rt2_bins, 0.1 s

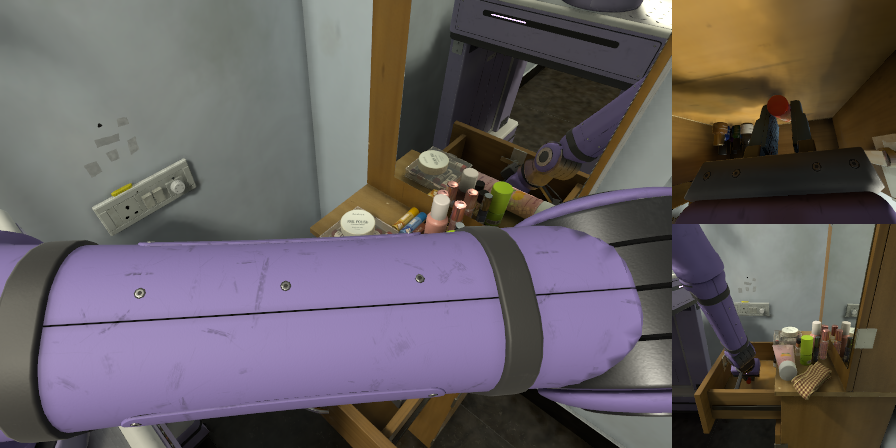R 649 -117 587, 0 52 -85, -100 0 0, 18. Camera 396 -351 1316, 48 49 -73, 69 -73 -3

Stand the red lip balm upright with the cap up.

0 128 127 131 114 129 128 224
